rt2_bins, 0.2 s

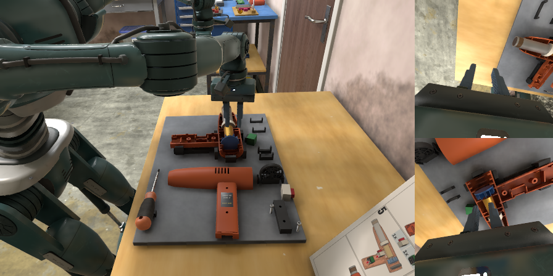R 480 70 95, 1 -4 -100, -98 19 -2, 22. L 405 334 163, 0 0 -100, -1 -100 0, 36. Base. Camera 419 -579 497, -2 82 -57, 100 -1 -4

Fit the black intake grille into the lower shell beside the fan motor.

0 140 105 138 130 127 77 205 128 128 128 128 128 128 171 128 128 128
